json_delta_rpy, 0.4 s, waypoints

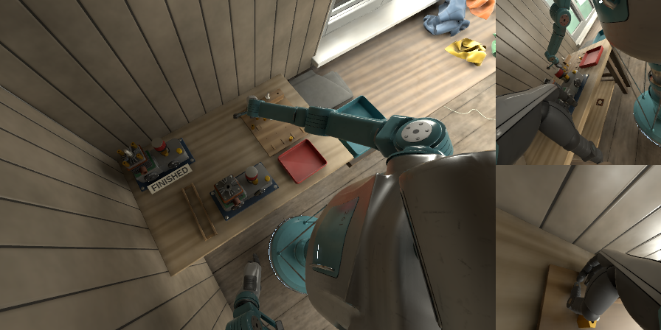R 568 -472 4, 1 -2 -100, 43 -90 2, 3, tips 17 33 106, 18 59 108, 6 43 74. L 280 183 173, 0 0 -100, -34 94 0, 64, tips 15 7 124, 15 -100 125, 7 -44 75. Base. Camera 303 118 993, 16 -31 -94, -92 -39 -3

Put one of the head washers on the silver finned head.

{"right": {"position": {"x": -0.8, "y": 0.7, "z": -1.5}, "rotation": {"roll": 0.1, "pitch": 0.2, "yaw": 0.0}, "grip": 0.00, "thumb": {"thumb_x": 1.0, "thumb_y": 2.5, "thumb_z": -1.5}, "index": {"index_x": 0.4, "index_y": -3.8, "index_z": -1.2}, "middle": {"middle_x": 0.0, "middle_y": 0.1, "middle_z": -5.6}}, "left": {"position": {"x": 0.2, "y": -0.1, "z": 0.0}, "thumb": {"thumb_x": 0.1, "thumb_y": -0.1, "thumb_z": 0.1}, "index": {"index_x": 0.0, "index_y": -0.7, "index_z": -0.3}, "middle": {"middle_x": 0.0, "middle_y": 0.0, "middle_z": 0.1}}, "base": {"forward": 0.0, "left": 0.1, "turn_left": 0.0}}
